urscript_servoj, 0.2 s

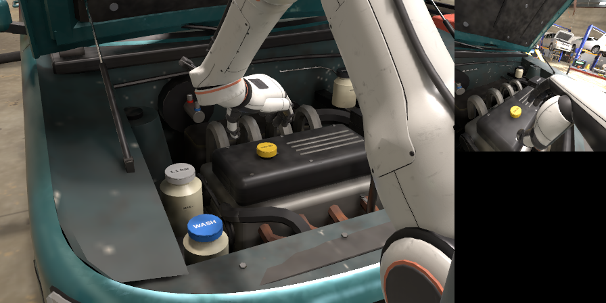R joints -2 35 100 -102 50 139, 783 -135 924, 47 -13 -87, 25 -93 27, 76, tips 21 18 176, 30 115 178, 6 115 177, -18 116 173, -39 119 155. Torso joints 514. Camera -123 292 1377, 82 -33 -47, -38 -92 -2
servoj([-0.0262, 0.6067, 1.7538, -1.7756, 0.8659, 2.4276])
rq_move(112)
set_thumb([0.021, 0.018, 0.176])
set_index([0.030, 0.115, 0.178])
set_middle([0.006, 0.115, 0.177])
set_ring([-0.018, 0.116, 0.173])
set_little([-0.039, 0.119, 0.155])
set_torso([0.514])

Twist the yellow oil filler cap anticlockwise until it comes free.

servoj([0.0372, 0.6827, 1.6289, -1.6955, 0.8000, 2.2942])
set_index([0.030, 0.116, 0.178])
set_middle([0.006, 0.115, 0.178])
set_little([-0.039, 0.118, 0.155])
